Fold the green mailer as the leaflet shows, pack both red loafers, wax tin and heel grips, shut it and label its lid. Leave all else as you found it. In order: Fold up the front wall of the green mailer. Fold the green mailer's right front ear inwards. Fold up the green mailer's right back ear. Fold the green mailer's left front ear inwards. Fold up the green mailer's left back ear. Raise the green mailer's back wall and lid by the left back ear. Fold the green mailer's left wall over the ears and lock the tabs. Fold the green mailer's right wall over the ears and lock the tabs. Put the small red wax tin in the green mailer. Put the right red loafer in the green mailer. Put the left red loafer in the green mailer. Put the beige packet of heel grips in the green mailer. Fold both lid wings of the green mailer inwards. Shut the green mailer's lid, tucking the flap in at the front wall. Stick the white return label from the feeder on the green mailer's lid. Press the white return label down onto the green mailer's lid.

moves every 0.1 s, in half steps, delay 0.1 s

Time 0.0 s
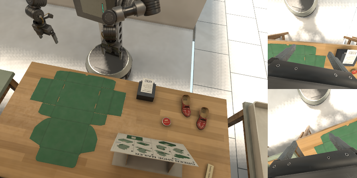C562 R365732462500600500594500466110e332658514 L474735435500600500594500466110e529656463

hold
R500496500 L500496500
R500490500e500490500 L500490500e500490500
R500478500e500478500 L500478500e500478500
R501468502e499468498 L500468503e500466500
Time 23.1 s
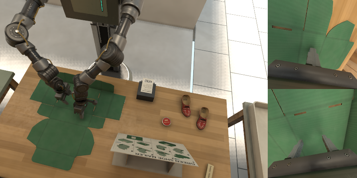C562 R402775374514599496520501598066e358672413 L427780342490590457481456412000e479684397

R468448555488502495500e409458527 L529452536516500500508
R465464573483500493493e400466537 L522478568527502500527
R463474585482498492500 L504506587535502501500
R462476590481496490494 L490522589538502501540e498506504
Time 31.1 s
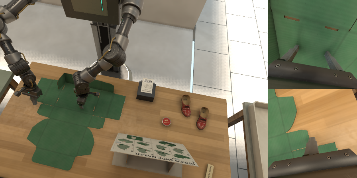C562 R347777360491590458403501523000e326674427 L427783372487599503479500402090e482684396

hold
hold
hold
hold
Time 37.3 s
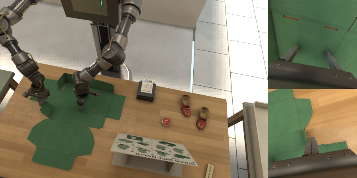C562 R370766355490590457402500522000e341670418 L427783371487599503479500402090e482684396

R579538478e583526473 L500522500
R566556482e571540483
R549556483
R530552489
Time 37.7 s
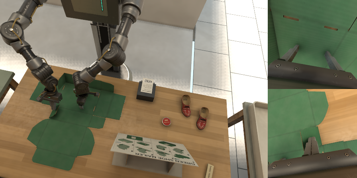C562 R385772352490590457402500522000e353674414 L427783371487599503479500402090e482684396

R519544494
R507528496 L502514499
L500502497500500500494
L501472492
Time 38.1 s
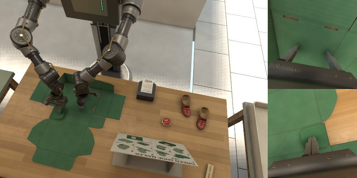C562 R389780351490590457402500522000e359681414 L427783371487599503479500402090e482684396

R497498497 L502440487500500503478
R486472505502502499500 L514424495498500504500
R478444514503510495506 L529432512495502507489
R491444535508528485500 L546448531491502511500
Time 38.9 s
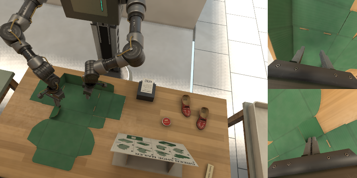C562 R390770361495595469418514556015e350677416 L441764381476597492478486403046e518673390

R523512533519574470515 L571478566486502518493
R522516528520574472500e508526503 L571478566486502518500
R524518527520572474517 L571480566486504518493
R524524530520572477500 L571486566486504515500
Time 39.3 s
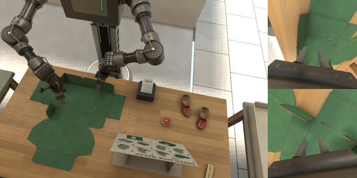C562 R396772368504599483462517591043e351682417 L456759394464591482479473406033e543675397

R525532537521570482527 L569498570489502512503
R523536538521564484500 L560518572e586534555
R521540540519556486524 L554532570498500501505e566540554
R514538525513536491500 L532526546e540528534
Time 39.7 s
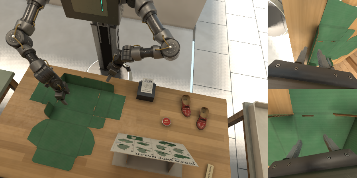C562 R400778374510599493505506600077e352689419 L469759406457587477480466408035e558680406

R504532510505516496500
R501524502
R500520500
R500522500
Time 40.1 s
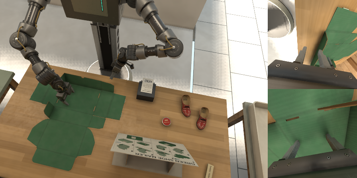C562 R402783378514599497522500598090e353694421 L473762412457587477480466408040e562683410

hold
hold
hold
hold
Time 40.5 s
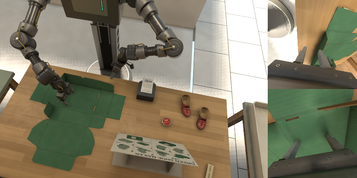C562 R402783378513599497522500598090e353694420 L473762412457587477480466408040e562683410

hold
hold
L499500496
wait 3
R500522500 L497534481501500502503
L494564466501500502508
L494564460
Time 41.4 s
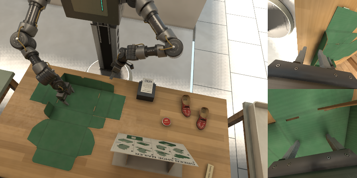C562 R402783378513599497522500598090e353694420 L472764411457587477480466408040e563685411

L491542465500500500509
L484516466
L475498466500500500510
L465490467e465488469
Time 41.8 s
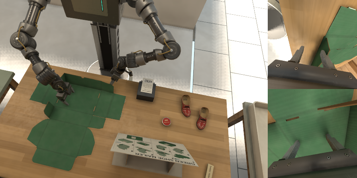C562 R402783378513599497522500598090e353694420 L470773403457587477480466408063e559690411

L459488472e458488468
L449488475e448492465
L443488478500500500496
L442490482
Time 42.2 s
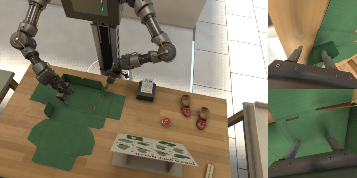C562 R402783378513599497522500598090e353694420 L462771398457587477480466408067e549688404

L443492489500500500483
L449498499
L456502507500500500481
L464504510
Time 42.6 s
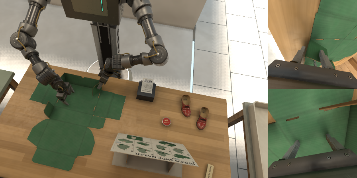C562 R402783378513599497522500598090e353694420 L450770397457587477480466408043e539689400

L468506515500500500480
L475508517
L476508515
L485506510
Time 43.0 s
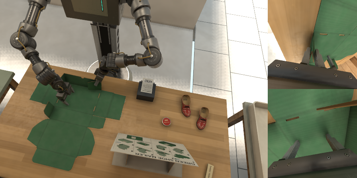C562 R402783378513599497522500598090e353694420 L445770401457587477480466408016e533692398

hold
hold
L500502497500500500492
hold
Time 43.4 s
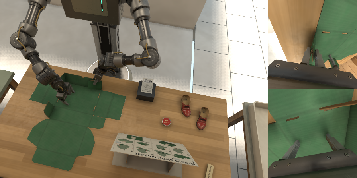C562 R402783378513599497522500598090e353694420 L443771402457587477480466408016e532692398

hold
hold
L500500497503502500507
L501488492e499480493
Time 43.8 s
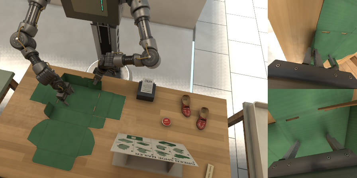C562 R402783378513599497522500598090e353694420 L443771402457587476481465408010e532692399

L502470487502502499529e498464486
L506440489499504498500e498444480
L511428488498506494515
L509438465494514490500
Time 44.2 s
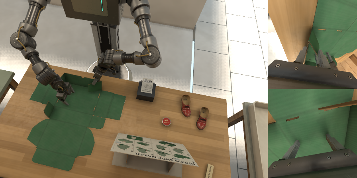C562 R402783378513599497522500597090e353694420 L444762401457587476479465409041e531686396

L507458438488522481490
L508474424486526478500
L508480421485528476480
L512488423483530478500
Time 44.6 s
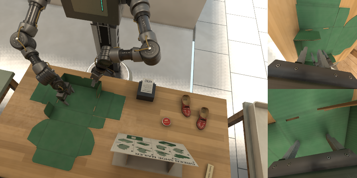C562 R402783378513599497522500597090e353694420 L446753387466590474457461419021e528671392

L516496430484530479495e485466495
L521508436484532479500
L522514441484532479495
L524520442486532481500
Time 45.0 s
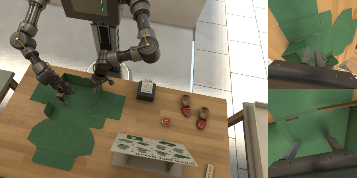C562 R402783378513599497522500597090e353694420 L450753375473592471437460433011e526666391

L525520441486532481500
L526522442486532481500
L525522444486532481489
L525524444487532479500
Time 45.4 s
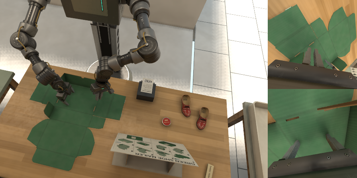C562 R402783378513599497522500597090e353694420 L455757364478592467418465454004e525666391

L525528444487532479500
L525534444488532481500
L526538445488532481500
L525542444490534480500e479506497
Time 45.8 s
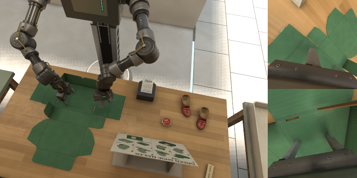C562 R402783378513599497522500597090e353694420 L461764351484591463405476481000e523668391

L525542444490534480500
L524542442490534480500
L525544444490532480500
L524544442489534478500e479534503
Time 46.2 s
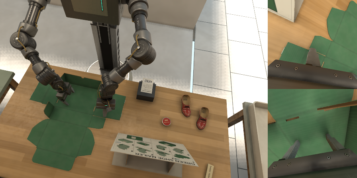C562 R402783378513599497522500597090e353694420 L467772340488591460401490506000e518670390

L525542446490532480500e483538505
L517528464494520487500
hold
hold
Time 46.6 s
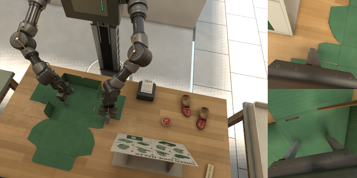C562 R402783378513599497522500597090e353694420 L470778332491590457402500521000e515676391

hold
hold
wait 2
L499506498
hold
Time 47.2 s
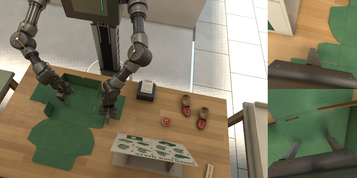C562 R402783378513599497522500597090e353694420 L470778333491590457402500521000e515676391

hold
hold
L497512497
R500524500 L494522500
L492528499
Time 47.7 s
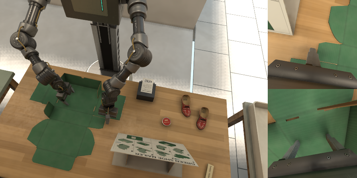C562 R402783378513599497522500597090e353694420 L470778333491590457402500521000e515676391

L493526498
L493520498
L493516498
L486508499
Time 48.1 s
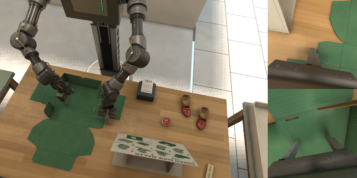C562 R402783378513599497522500597090e354694420 L468783333491590457402500521000e512680392

L479508500
L479508500
R500524500 L483506499
L487496498
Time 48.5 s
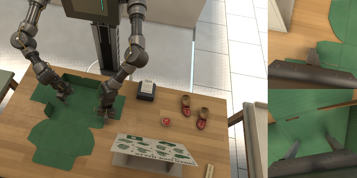C562 R402783378513599497522500597090e354694420 L467783334492590457402501520000e510680392

L489482499
L483462499
L472446501
L456434504
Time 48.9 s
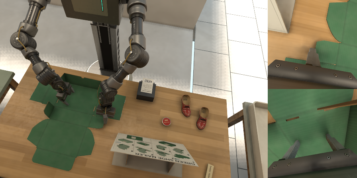C562 R402783378513599497522500597090e353694420 L466778334492590457402501520000e511675390

L448434508
L474466501
L512506495
L538536488
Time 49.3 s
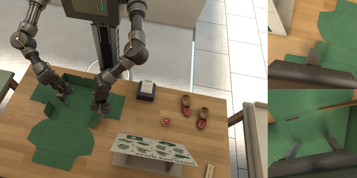C562 R402783378513599497522500597090e354694420 L460767335492590456402501521000e510669389

R500524500500498500500 L538548488
L532562491
L520564493
L497540497
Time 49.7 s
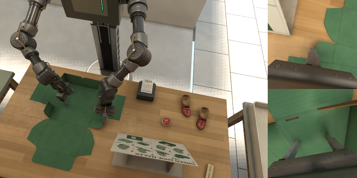C562 R402783378513599497522500597090e354694420 L468777334491590457402500521000e514678391

L474504501e477498499
L459472504
L453456507500500500500
L433450511
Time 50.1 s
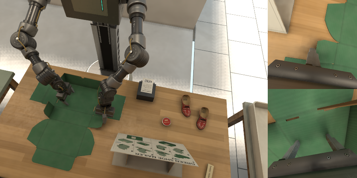C562 R402783378513599497522500597090e354694420 L464776334492590457402501521000e510675390

L413452516
L397472519
R500524500 L390496520
L401516515
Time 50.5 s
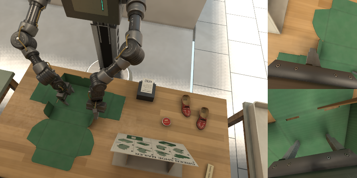C562 R402783378513599497522500597090e354694420 L448767338491590457402500521000e498671390

R500524500 L417538512
L437556507
L451556505
L467552505
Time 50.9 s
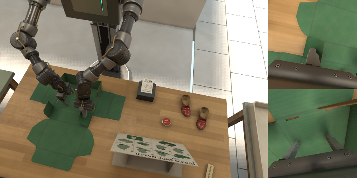C562 R402783378513599497522500597090e353694420 L432774341491590457402500521000e483679395

L479544503
L490528498
hold
hold
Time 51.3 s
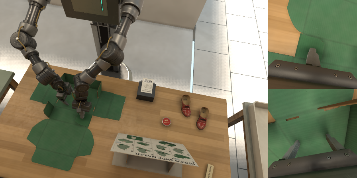C562 R402783378513599497522500597090e354694420 L428780342491590457402500521000e479684397

L519478473503500500500
L537450449504500499500
L552440425504500499500
L553454421504500499500
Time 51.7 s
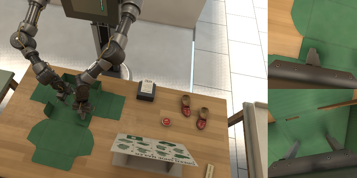C562 R402783378514599497522500597090e354694420 L432775337491590458402500521000e482680395

L545472415
L529490421503500500500e445520522
L503502452e433530530
L479510489
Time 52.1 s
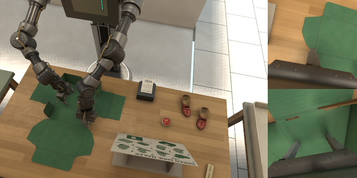C562 R402783378513599497522500597090e353694420 L441768320491591460402500521000e474681398

L482514516
L498508528
L510488536497500500500
L511470546496500501500
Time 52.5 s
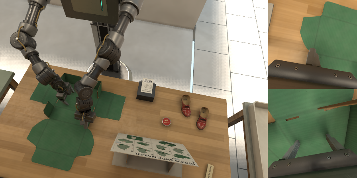C562 R402783378514599497522500597090e354694420 L439769323492591460402500521000e477679396

L510464560496500501500
L512466572496500501500
L515474580
L519488585500502500500
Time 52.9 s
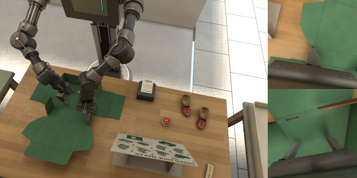C562 R402783378513599497522500598090e354694420 L441761334491589455402500521000e494668390

L519506585500502500500
L519520579
R499520498 L516530566
R499514498 L511536552
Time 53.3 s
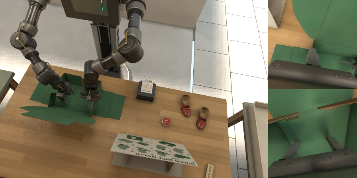C562 R402783378513599497522500598090e354694420 L445759353489587452402500521000e505665389

R496494501 L505530527
R491476505500498500487 L504522510
R472468522498498504500
R451476541499500508474e444478512
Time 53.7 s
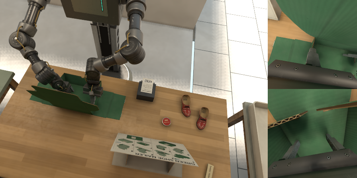C562 R401780379513599497521500598083e349693421 L446761359490588453402500521000e506667389

R436492551501500513500e439474516
R436502548502498511500e450472512
R459512523501498507500e476486505
R481520493e499496498
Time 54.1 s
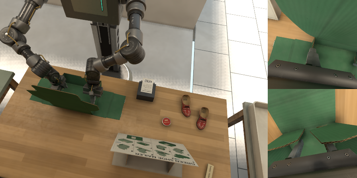C562 R388778389505600497521502598064e339688424 L446761359490588454402500521000e505667389

R495524476e514508495
R496526471
R496532477
R497534481 L500510497
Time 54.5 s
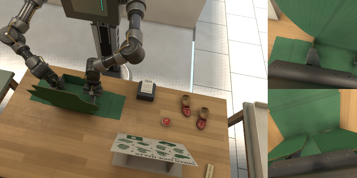C562 R387782384505600497521502598064e342689422 L446761359490588454402500522000e506667389

R499528490 L494492505504498499500
L493472514509498498500
L519466515513500497500
L555476511517500495500
